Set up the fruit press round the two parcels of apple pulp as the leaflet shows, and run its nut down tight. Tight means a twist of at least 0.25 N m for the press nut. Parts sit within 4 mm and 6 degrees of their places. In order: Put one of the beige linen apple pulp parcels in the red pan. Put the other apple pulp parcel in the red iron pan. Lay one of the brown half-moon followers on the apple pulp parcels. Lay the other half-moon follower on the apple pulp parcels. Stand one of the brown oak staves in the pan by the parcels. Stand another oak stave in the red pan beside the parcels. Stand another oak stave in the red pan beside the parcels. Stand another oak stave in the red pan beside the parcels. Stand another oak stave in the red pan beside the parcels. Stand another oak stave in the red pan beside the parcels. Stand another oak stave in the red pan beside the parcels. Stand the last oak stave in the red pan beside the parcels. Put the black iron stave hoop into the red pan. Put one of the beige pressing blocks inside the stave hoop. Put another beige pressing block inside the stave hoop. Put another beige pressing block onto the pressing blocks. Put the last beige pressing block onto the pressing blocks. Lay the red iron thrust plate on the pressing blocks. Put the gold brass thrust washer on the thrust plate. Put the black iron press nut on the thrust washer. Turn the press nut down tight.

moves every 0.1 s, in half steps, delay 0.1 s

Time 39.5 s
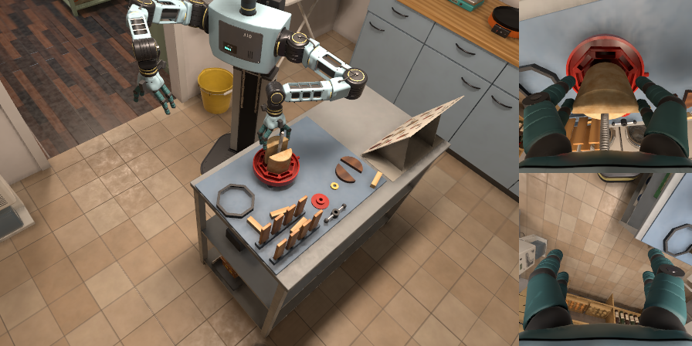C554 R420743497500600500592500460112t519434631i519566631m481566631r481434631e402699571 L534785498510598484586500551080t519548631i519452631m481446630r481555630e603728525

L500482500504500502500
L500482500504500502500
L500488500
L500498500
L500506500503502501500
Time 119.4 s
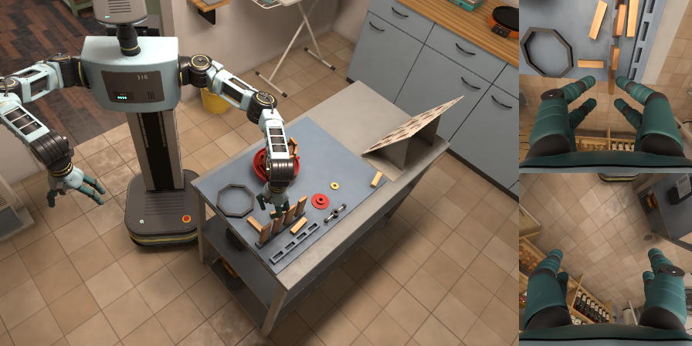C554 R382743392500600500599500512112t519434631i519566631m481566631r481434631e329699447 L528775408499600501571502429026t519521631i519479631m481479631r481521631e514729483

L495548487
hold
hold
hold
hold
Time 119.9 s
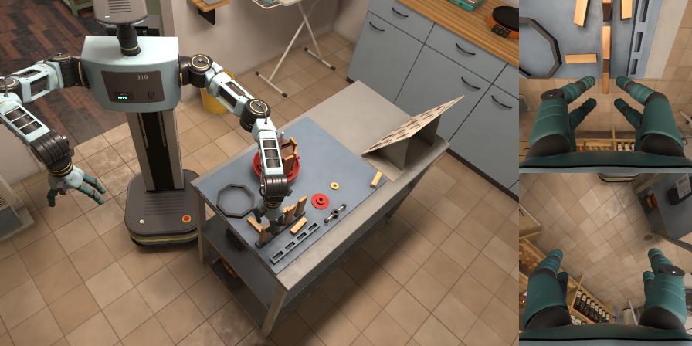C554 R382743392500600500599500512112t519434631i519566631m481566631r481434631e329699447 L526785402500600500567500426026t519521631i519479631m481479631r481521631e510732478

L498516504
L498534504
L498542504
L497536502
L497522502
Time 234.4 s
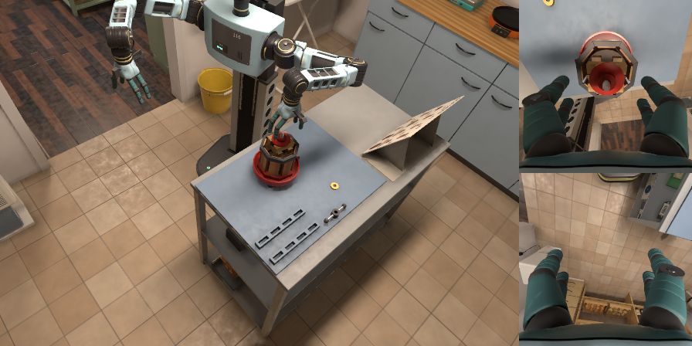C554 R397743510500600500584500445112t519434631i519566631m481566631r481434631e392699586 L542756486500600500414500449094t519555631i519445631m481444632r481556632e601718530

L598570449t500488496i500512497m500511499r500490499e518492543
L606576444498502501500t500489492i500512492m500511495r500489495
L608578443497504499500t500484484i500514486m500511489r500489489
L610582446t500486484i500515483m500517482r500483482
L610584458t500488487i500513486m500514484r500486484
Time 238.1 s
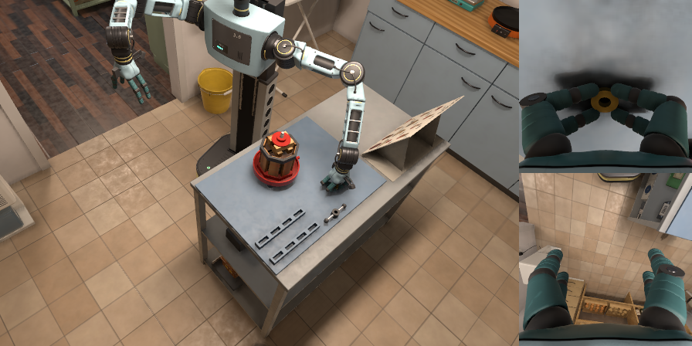C554 R397743510500600500584500445112t519434631i519566631m481566631r481434631e392699586 L604827472500600500411500454012t519513609i519485609m481485609r481514609e602723531

Li500499500r500495500
Lt500499500i500500499m500501500r500500499
Lt500496499i500502499m500505498r500499499
Lt500495498i500505497m500507497r500497497
hold
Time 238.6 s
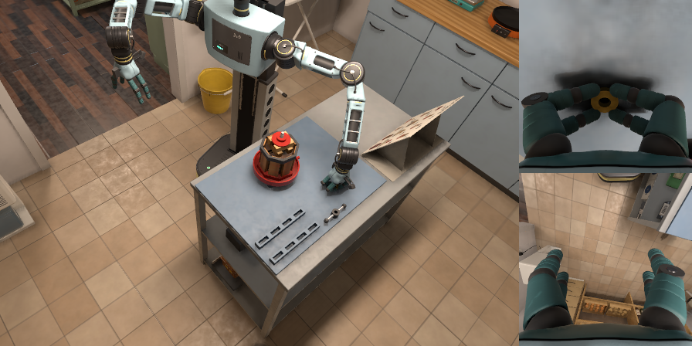C554 R397743510500600500584500445112t519434631i519566631m481566631r481434631e392699586 L604827472500600500411500454009t519512609i519486609m481486609r481512609e602723531

Lm500504498
Lt500498499
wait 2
L499476503
L499450503498502501500
L499412503
L498382504498504501500e518470556
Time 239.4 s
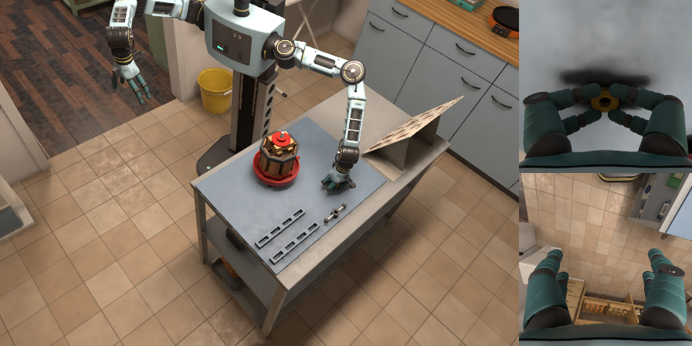C554 R397743510500600500584500445112t519434631i519566631m481566631r481434631e392699586 L604824472500600500411500454008t519512609i519488608m481487608r481511608e603721533

L491360505500506500500t500497498i500504498m500504497r500497498e517470557
L479352507500508500500i500505498m500505497r500496498e513472555
L452360513503508501500t500496498e508474546
L427372521503510501500
L400390527503510501500
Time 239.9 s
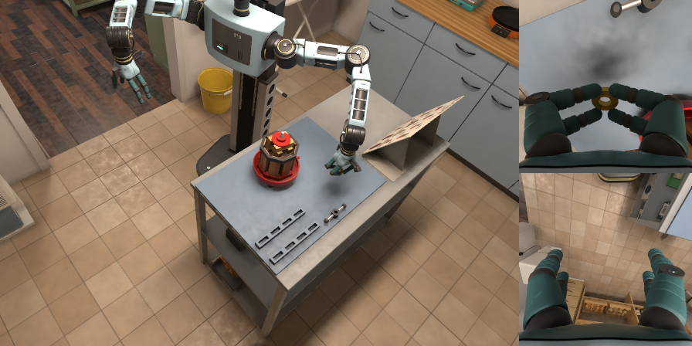C554 R397743510500600500584500445112t519434631i519566631m481566631r481434631e392699586 L601797473500600499409500458007t519511608i519488608m481488608r481511608e606714545

L384404531501510502500i500505497
L375414535501510502500
L371418537501510502500e499500494
L370420535503510501500
L370420535503510501500
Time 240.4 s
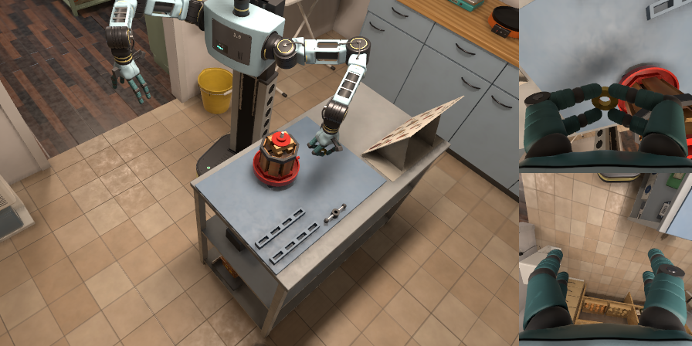C554 R397743510500600500584500445112t519434631i519566631m481566631r481434631e392699585 L577776479500600499406500465006t519511608i519488608m481488609r481511608e607711550

L370420535503510501500
L370424535501510502500
L373440536501508502500
L381466533
L414504526502504503500
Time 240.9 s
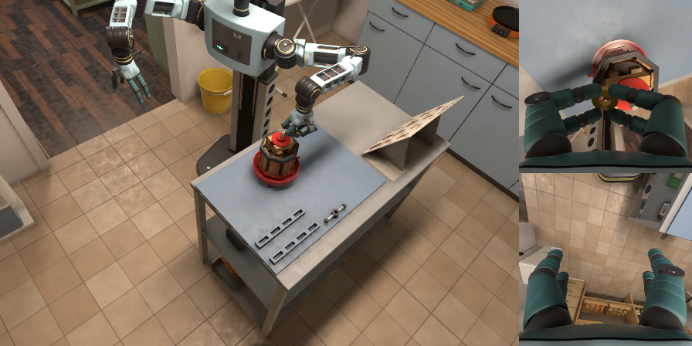C554 R397743510500600500584500445112t519434631i519566631m481566631r481434631e392699585 L551760486501600499404501472006t519510608i519488608m481488609r481511608e605713540

L450534517
L482536508
L494522506
hold
L498500504500500500500t500498499i500503498m500503498r500498499
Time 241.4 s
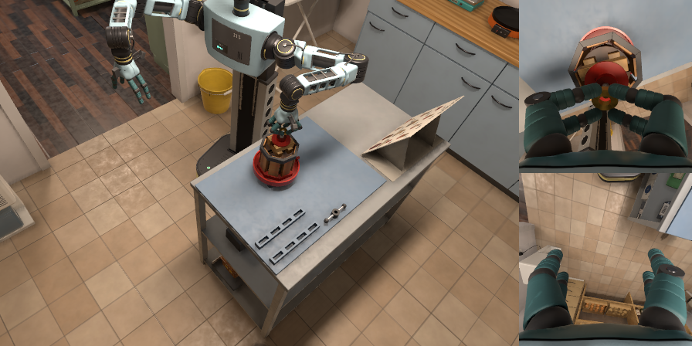C554 R397743510500600500584500445112t519434631i519566631m481566631r481434631e392699586 L540764489500600500404500473006t519511608i519488608m481488609r481511608e602715533

hold
hold
Lt500498498
L499498503
L499500503503500501500
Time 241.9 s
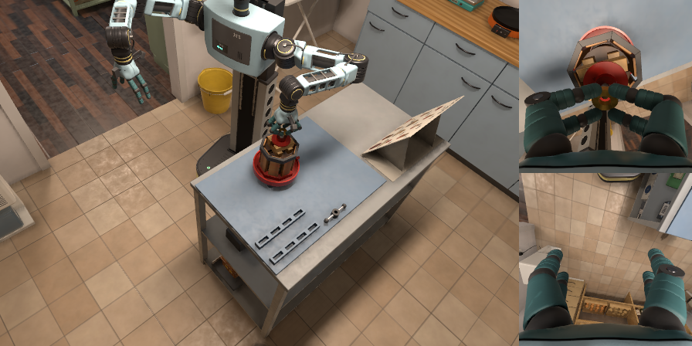C554 R397743510500600500584500445112t519434631i519566631m481566631r481434631e392699586 L539764489500600500404500473006t519511609i519488608m481488609r481511608e602716532

L499502503
L499508503
L499510503
L499512503
L499512503
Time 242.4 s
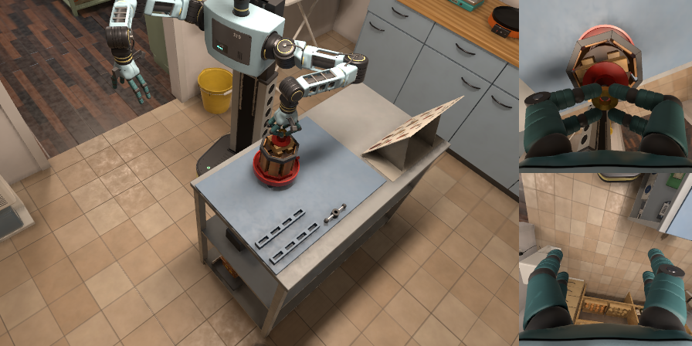C554 R397743510500600500584500445112t519434631i519566631m481566631r481434631e392699586 L539765488500600501404500473006t519511608i519488608m481488609r481511608e602716532

L499512503
L499512503
L499514503
L499514503
L499512503
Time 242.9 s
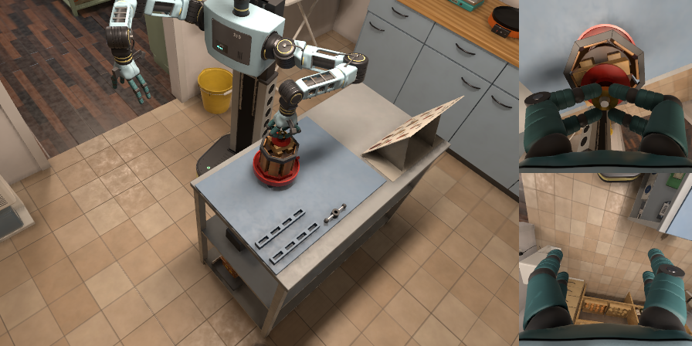C554 R397743510500600500584500445112t519434631i519566631m481566631r481434631e392699586 L539768488500600501404500473006t519511608i519488608m481488609r481511608e602716532

hold
L500502504
hold
Li500503498
Li500503497r500497498
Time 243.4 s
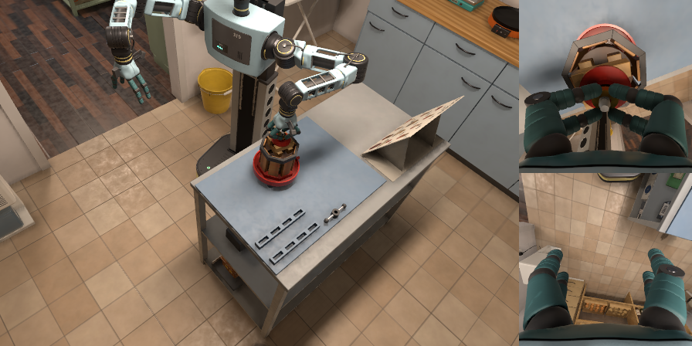C554 R397743510500600500584500445112t519434631i519566631m481566631r481434631e392699586 L539770488500600501404500473006t519511608i519488608m481488608r481511608e602715532

Lt500497498i500504497m500504497
Lt500499499i500502499m500502499r500498499
Lt500501500i500500501m500499500r500501500
Lt500503500i500497500m500497500r500503500
Lt500505500i500495500m500495500r500505500
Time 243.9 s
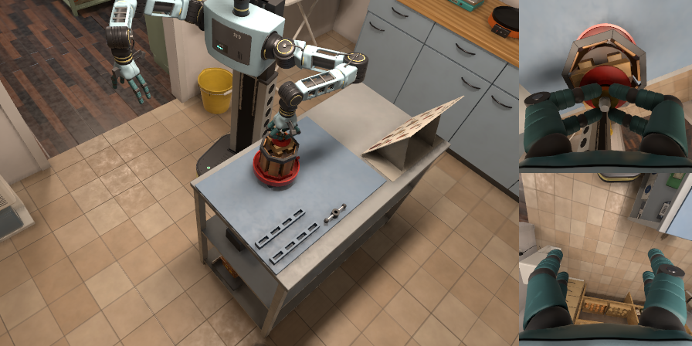C554 R397743510500600500584500445112t519434631i519566631m481566631r481434631e392699586 L539770489500600501404500473007t519511608i519488608m481488608r481511608e602715532

L499500503t500510500i500489500m500491500r500510500
Li500492501m500493501
Lt500506501m500495501r500506501
hold
hold
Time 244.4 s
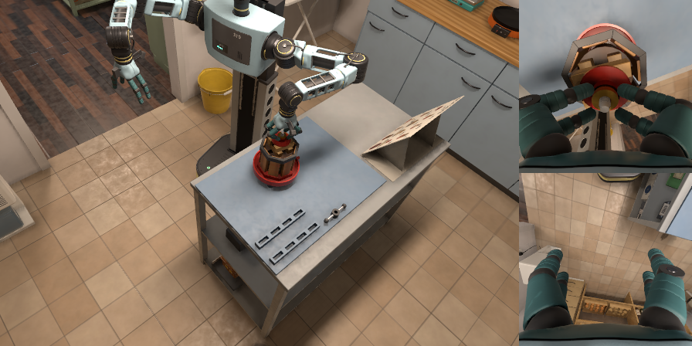C554 R397743510500600500584500445112t519434631i519566631m481566631r481434631e392699586 L539770489500600501404500473027t519522609i519479609m481479609r481521609e602715532

Lm500499500r500501500
L499484503e500510496
L499462503
L499444503
L499434503
L500446504
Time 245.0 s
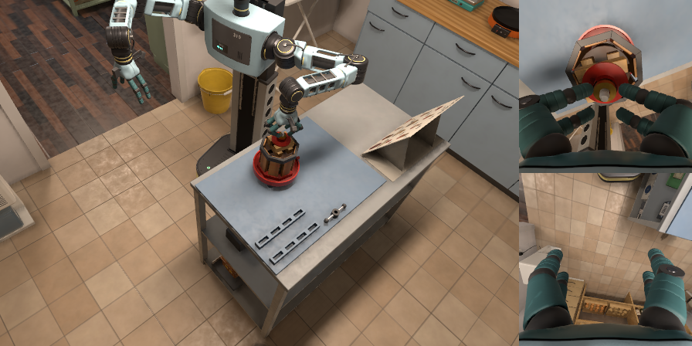C554 R397743510500600500584500445112t519434631i519566631m481566631r481434631e392699586 L539764488500600501404500473027t519522609i519478609m481478609r481522609e602716532

hold
hold
L499496503
hold
hold
Lt500499500i500500501m500500501r500500501
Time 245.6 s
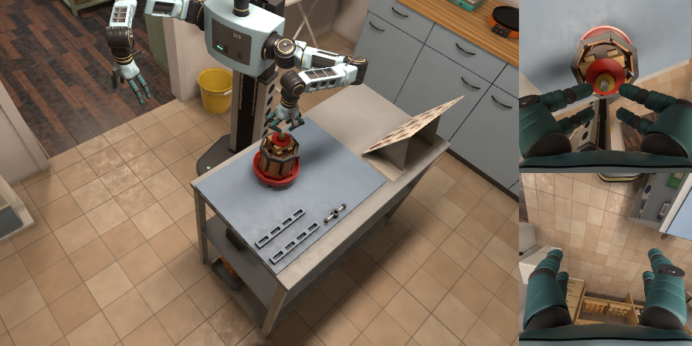C554 R397743510500600500584500445112t519434631i519566631m481566631r481434631e392699586 L539759489500600501404500473027t519522609i519478609m481478609r481522609e602717531

Lt500491508i500497509m500497509r500503509
Lt500477515i500505522m500505522r500494522
Lt500464514i500509527m500510527r500490527
Lt500456503i500512522m500513522r500487522
Lt500460492i500510511
hold
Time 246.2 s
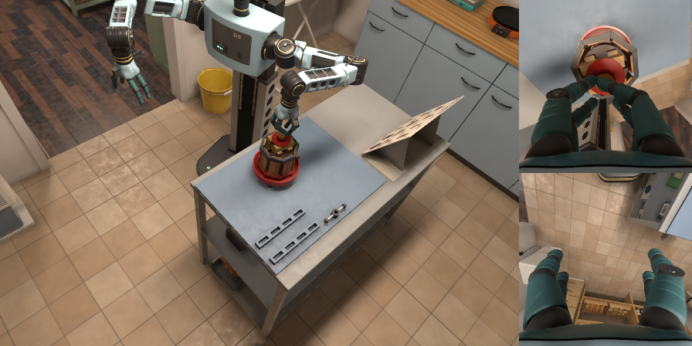C554 R397743510500600500584500445112t519434631i519566631m481566631r481434631e392699586 L539759489500600501404500473000t519490627i519481637m481483637r481517637e602717531

Lt500481488i500515499
Lt497491492i500519497m500508496r500492496
Lt491503498i500520489m500501489r500499489
Lt488514502i500521475m500498475r500502475
Lt486520503i500513468m500495471r500505471
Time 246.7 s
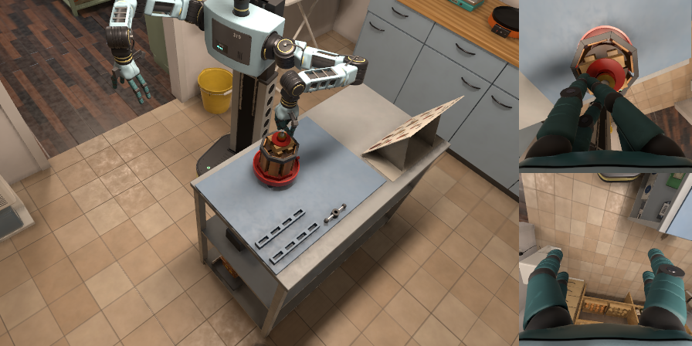C554 R397743510500600500584500445112t519434631i519566631m481566631r481434631e392699586 L539759489500600501404500473000t516482629i519472640m481493638r481507638e602717531

Lt492514502i500510473
Lt495510501i500500485
Lt497503499i500499492m500497495r500503495
Lt498502500i500499495m500497497r500503497
Lt499500500i500500497m500499497r500501497
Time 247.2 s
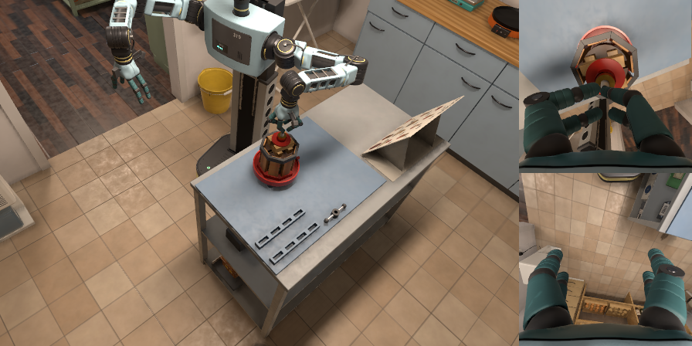C554 R397743510500600500584500445112t519434631i519566631m481566631r481434631e392699586 L539759489500600501404500473000t502501631i519486610m481488609r481512609e602717531

Li500501498m500500497r500500497
Lt499499500
hold
Lt499498500i500501499
Lt499499501
L503498501
L513496490
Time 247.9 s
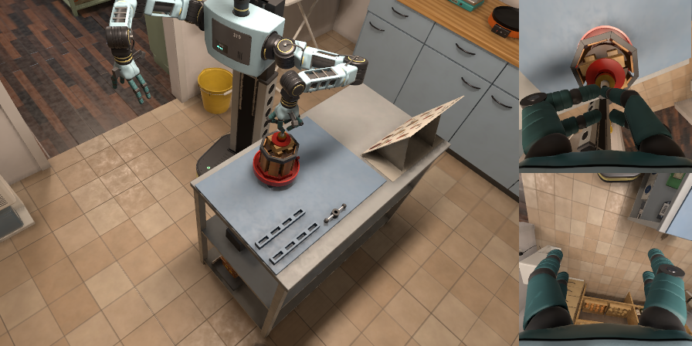C554 R397743510500600500584500445112t519434631i519566631m481566631r481434631e392699586 L539759489500600501404500473000t501500632i519487606m481487606r481513606e602717531

L530498476
L557518454
L579542437
L594558426497500499500
L599564420
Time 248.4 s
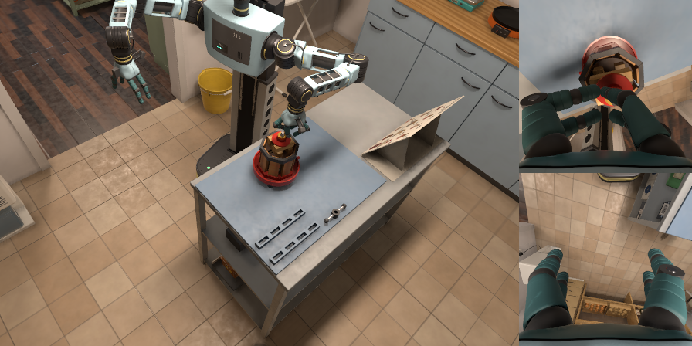C554 R397743510500600500584500445112t519434631i519566631m481566631r481434631e392699586 L547761482499600502404500473000t501500633i519487606m481487606r481513606e603716533

L601566419
L601568419496502498500
L603568418
L603568418
L603568418
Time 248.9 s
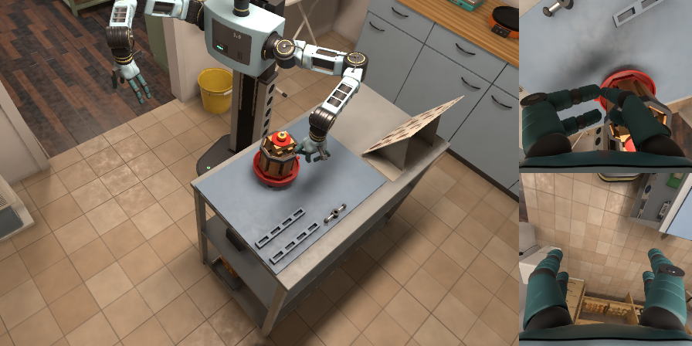C554 R397743510500600500584500445112t519434631i519566631m481566631r481434631e392699586 L568775464499600502403500474000t501500633i519487606m481487606r481513606e602716532

L600566417
L600566417496502498500
L598570421
L590582428
L574590439
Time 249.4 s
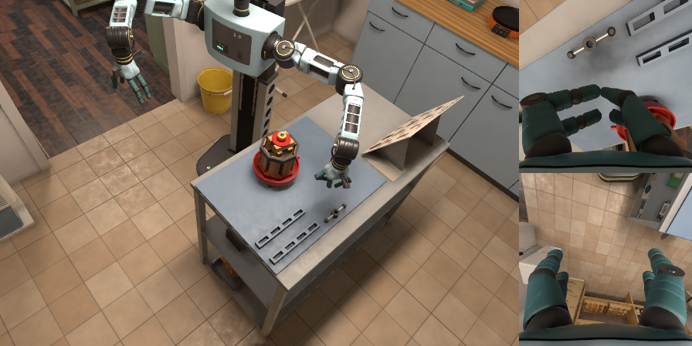C554 R397743510500600500584500445112t519434631i519566631m481566631r481434631e391699586 L589790446499600502403499475000t501500633i519487606m481487606r481513606e596724521

L547588462
L524574482
L510546497
L503522501496500498500
hold
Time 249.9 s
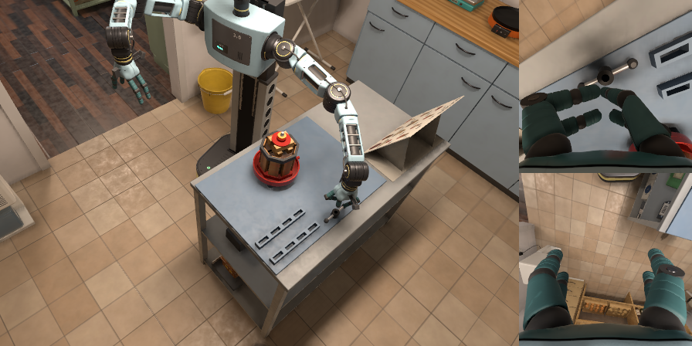C554 R397743510500600500584500445112t519434631i519566631m481566631r481434631e391699586 L599807437499600501403500475000t501500633i519487606m481487606r481513606e587734511

hold
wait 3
L498496504
hold
L498496504
hold
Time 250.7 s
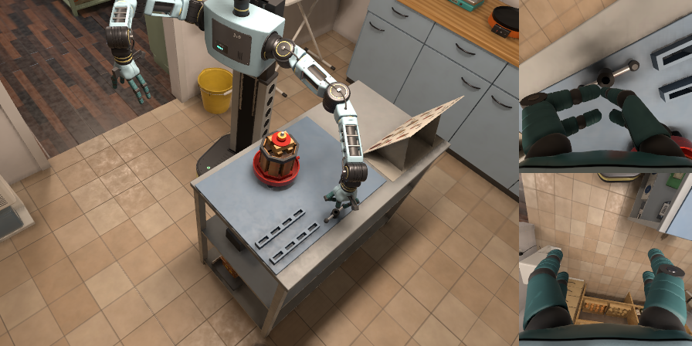C554 R397743510500600500584500445112t519434631i519566631m481566631r481434631e391699586 L599808437500600500403500475000t501500633i519487606m481487606r481513606e587734511

hold
L498512504
L498528504
L498540504
L499540503
L499530503
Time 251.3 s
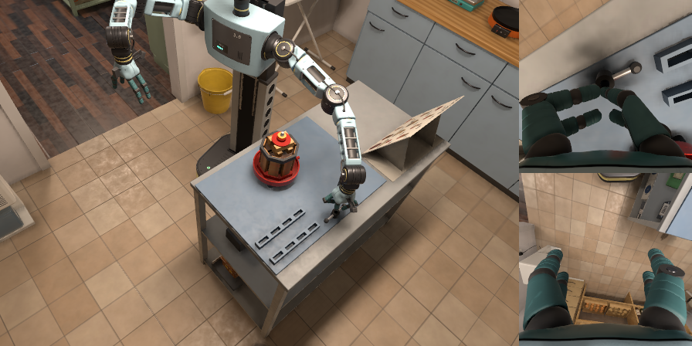C554 R397743510500600500584500445112t519434631i519566631m481566631r481434631e391699586 L599812437500600500403500475000t501500633i519487606m481487606r481513606e586736510

L499520503
L500510504
L500510504t500502500
hold
hold
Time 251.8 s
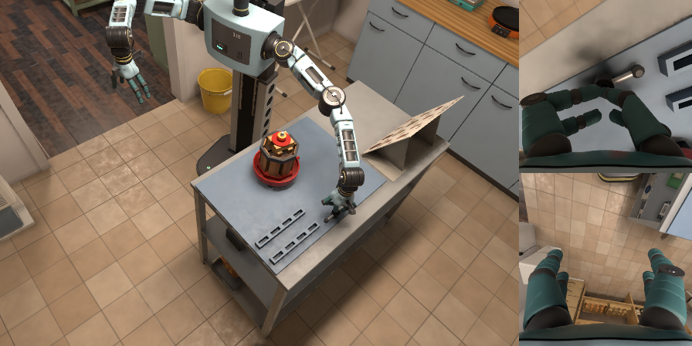C554 R397743510500600500584500445112t519434631i519566631m481566631r481434631e391699586 L599815437500600500403500475000t501498632i519487606m481487606r481513606e584738509

hold
Lt500503501
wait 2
L507506505
L515506505
L521508504
L523506503t500502501
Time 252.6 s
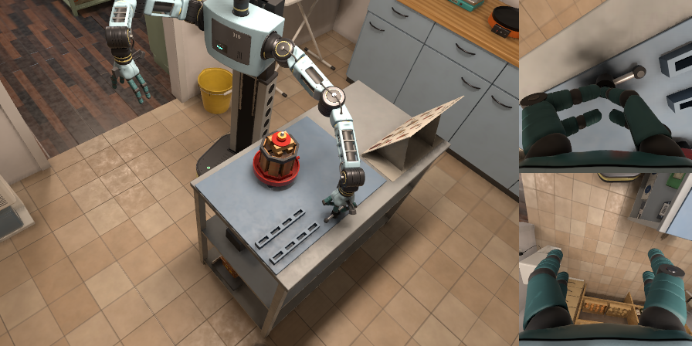C554 R397743510500600500584500445112t519434631i519566631m481566631r481434631e392699586 L600815437500600500403500475000t501500632i519487606m481487606r481513606e584739509

hold
hold
L502494503t500499500
L501488502t500498500
L499476503
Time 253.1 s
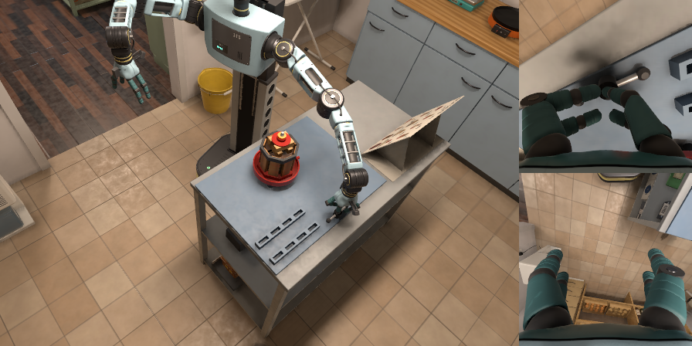C554 R397743510500600500584500445112t519434631i519566631m481566631r481434631e391699586 L603816437500600500403500475000t501503633i519487606m481487606r481513606e582740508

L499462503t500497499
L499450505
L499446505
L499460505
hold
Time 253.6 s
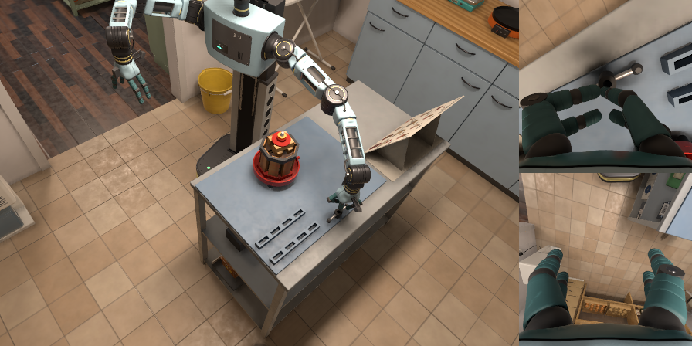C554 R397743510500600500584500445112t519434631i519566631m481566631r481434631e391699586 L603809437500600500403500475000t501499632i519487606m481487606r481513606e586736510

L499492503
hold
hold
hold
B503499500
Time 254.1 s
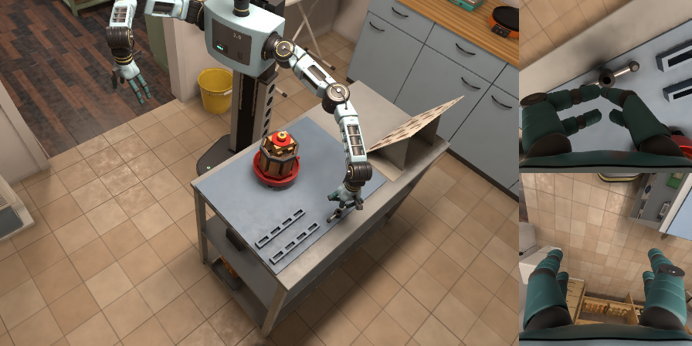C554 R397743510500600500584500445112t519434631i519566631m481566631r481434631e391699586 L603807437500600500403500475000t501499632i519487606m481487606r481513606e586735510

B513497500
B526494500
B537492500
B543490500
B543490500
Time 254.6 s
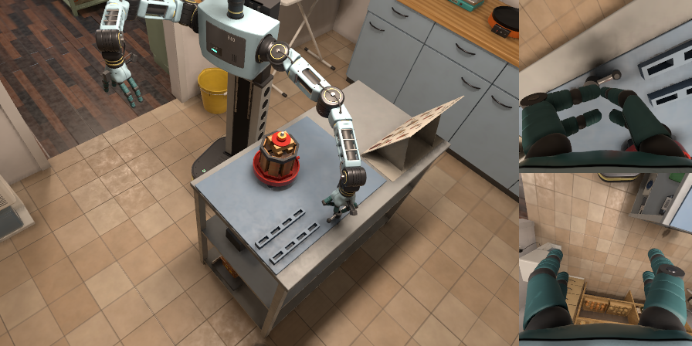C554 R389743502500600500584500445112t519434631i519566631m481566631r481434631e385699579 L594806429500600500403500475000t501499632i519487606m481487606r481513606e579735504

B537492501
B526494501
B512497500
hold
hold
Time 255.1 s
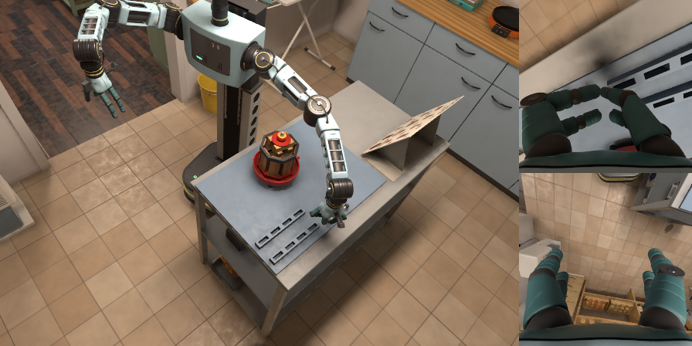C554 R378743491500600500584500445112t519434631i519566631m481566631r481434631e372699568 L584807418500600500403500475000t501499632i519487606m481487606r481513606e568734493

hold
hold
hold
hold
hold
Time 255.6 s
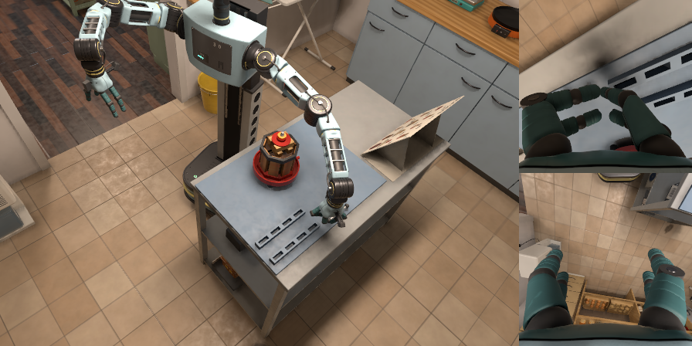C554 R378743491500600500584500445112t519434631i519566631m481566631r481434631e373699568 L584807419500600500403500475000t501499632i519487606m481487606r481513606e568735492

hold
hold
hold
hold
Lt501503501i500499502m500499502r500501502
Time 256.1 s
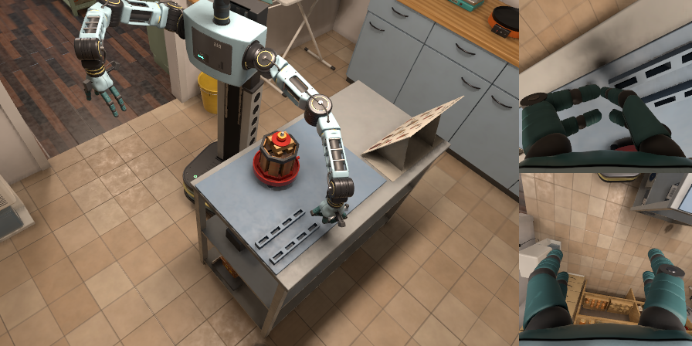C554 R378743492500600500584500445112t519434631i519566631m481566631r481434631e373699568 L584807419500600500403500475000t501499632i519487606m481487606r481513606e568735493

Lt505518505i500490514m500490514r500510514
Lt509538506i500471525m500470525r500530525
Lt512551501i500459523m500459523r500541523
Lt512547495i500457513m500457513r500543513
Lt507532492
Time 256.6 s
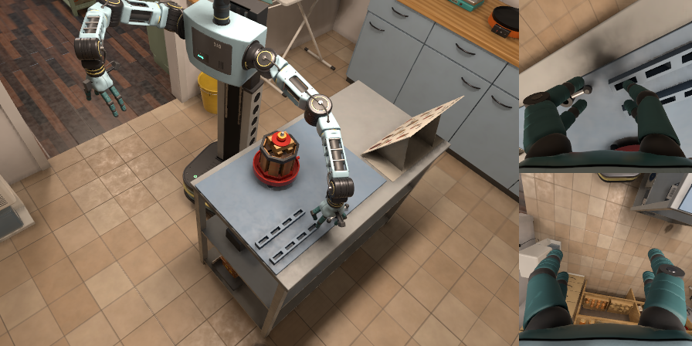C554 R378743492500600500584500445112t519434631i519566631m481566631r481434631e373699568 L584807419500600500403500475069t511542638i519457631m481457630r481543630e568735493

Lt505517494i500484499m500483499r500517499
Lm500493499r500507499
hold
L501494506500494500500t501489500i500511500m500512500r500488500
L504484507500480500500t501487500i500512500
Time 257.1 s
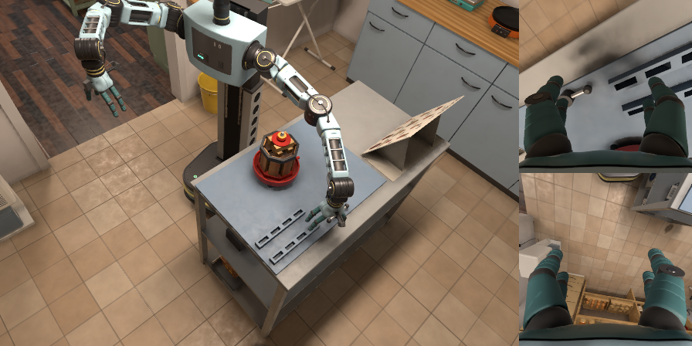C554 R378743492500600500584500445112t519434631i519566631m481566631r481434631e373699568 L584807419500600500403500475112t518566631i519435631m481434631r481566631e568735493

L510480513500460500500t500488500i500512500m500512500r500488500
L517484522500438500500t500489500i500511500m500510500r500490500
L524492530500422500500t500488500i500511500m500511500r500489500
L527498531500412500500t500488500i500511500m500511500r500489500
L526502529500408500500t500488500i500511500m500511500r500489500
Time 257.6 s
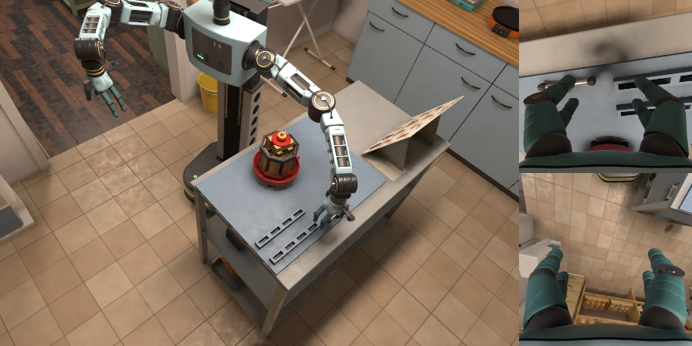C554 R378743492500600500584500445112t519434631i519566631m481566631r481434631e373699568 L588804422500600500419500441075t519545631i519453631m481453632r481547632e571732495

L525502527500408500500t500488500i500511500m500511500r500489500
L525502527500408500500t500488500i500511500m500511500r500489500
L524502526500408500500t500488500i500512500m500511500r500489500
L525502527500408500500t500493500i500512500m500512500r500488500
L523502528500408500500t500495500i500511500m500511500r500489500
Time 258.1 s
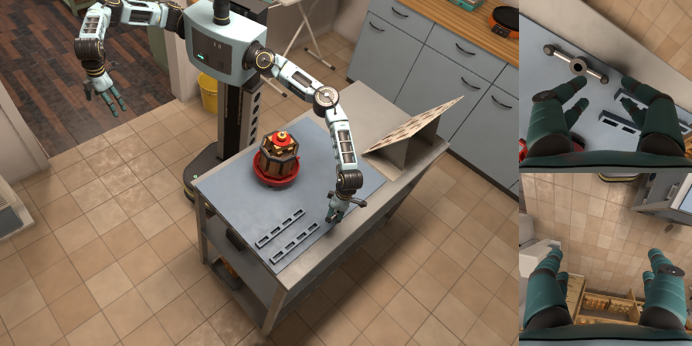C554 R378743492500600500584500445112t519434631i519566631m481566631r481434631e373699568 L593805427500600500475500403042t519527631i519469632m481468632r481532632e574729499

L525502527500408500500t500496500i500506500m500506500r500494500
L526502529500408500500t500498500i500503499m500502499r500497499
L529504530500408500500t500494499i500507498m500507498r500493498
L531506533500410500500t500499500i500501500m500502500r500498500
L530514532500422500500r500499500
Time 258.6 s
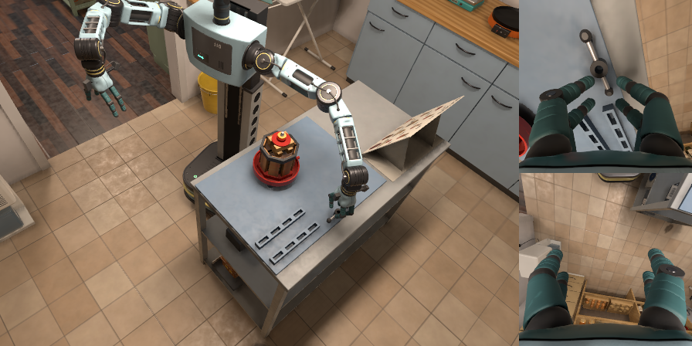C554 R378743492500600500584500445112t519434631i519566631m481566631r481434631e373699568 L599806432500600500541500409025t519521631i519479631m481478631r481522631e577726502

L522528527500448500500
L514534517500472500500i500499500
L506526510
hold
hold
